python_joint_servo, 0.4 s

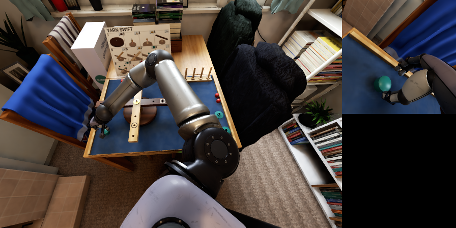R joints 102 31 48 97 52 28 -112, 542 -42 61, 0 0 -100, 89 45 0, 46, tips 13 10 105, 20 69 105, 5 68 105, -8 33 55. Torso joints 748. Base. Head -52 59. Camera 93 -55 665, 32 -40 -86, -78 -62 0
arm.servo_j([1.772, 0.547, 0.829, 1.699, 0.916, 0.486, -1.950])
arm.gripper.move(0.046)
arm.move_thumb(0.013, 0.010, 0.105)
arm.move_index(0.020, 0.069, 0.105)
arm.move_middle(0.005, 0.068, 0.105)
arm.move_ring(-0.008, 0.033, 0.055)
torso.move(0.748)
base.move(0.000, 0.000, 0.000)
head.move(-0.902, 1.033)

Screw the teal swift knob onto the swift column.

arm.servo_j([1.667, 0.524, 0.843, 1.630, 0.806, 0.465, -1.887])
arm.move_index(0.020, 0.068, 0.105)
arm.move_middle(0.005, 0.069, 0.105)
base.move(0.000, 0.000, 0.001)
head.move(-0.902, 1.031)
